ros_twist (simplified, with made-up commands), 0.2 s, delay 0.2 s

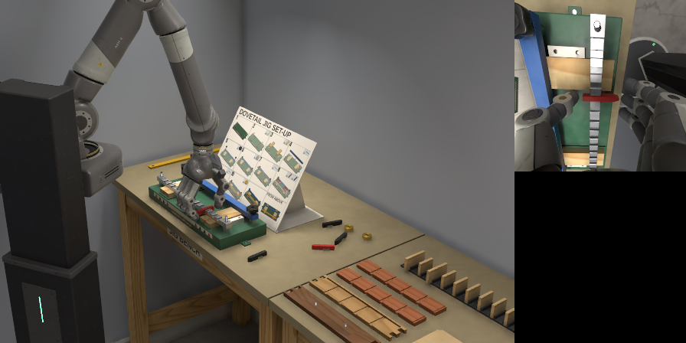R 285 -279 83, -2 0 -100, -85 53 1, 76, tips 0 -50 176, 30 48 178, 0 49 179, -30 48 178. Base. Camera -1443 -1157 1053, 85 35 -40, 38 -92 0

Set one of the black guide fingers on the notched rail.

twist: {linear: {x: -0.050, y: -0.113, z: 0.081}, angular: {x: 0.00, y: 0.00, z: 0.02}}
gripper: {position: 0.077}
thumb: {thumb_x: 0.000, thumb_y: 0.000, thumb_z: 0.000}
index: {index_x: 0.000, index_y: 0.000, index_z: 0.000}
middle: {middle_x: 0.000, middle_y: 0.000, middle_z: 0.000}
ring: {ring_x: 0.000, ring_y: 0.000, ring_z: 0.000}
cmd_vel: {linear: {x: 0.000, y: 0.000}, angular: {z: 0.00}}
